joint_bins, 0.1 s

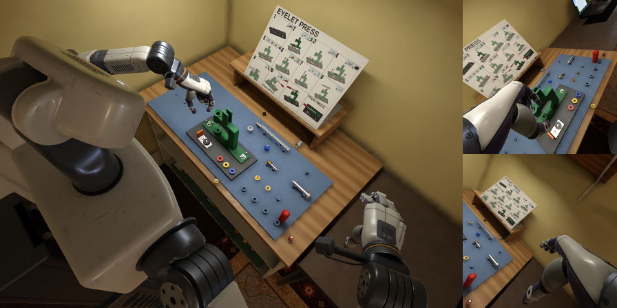R joints -38 69 63 134 86 -61 8, 419 -361 400, 32 12 -94, 88 32 35, 96, tips 15 -12 123, 21 106 124, 4 106 125, -13 107 122, -28 104 102. L joints 27 69 -26 133 74 -67 24, 420 216 268, -10 -16 -98, -86 51 0, 21, tips 15 -21 124, 16 -70 125, 6 -43 73, -10 -40 65, -21 -39 59. Torso joints 746. Base. Camera 71 -276 961, 38 35 -86, 74 -67 5

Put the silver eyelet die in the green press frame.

128 128 128 128 128 128 128 255 128 128 128 128 128 128 128 128 128 128 128 128 128 128 128 142 113 123 109 132 120 123 46 127 136 129 127 119 129 128 128 129 128 128 129 128 128 129 128 128 128 128
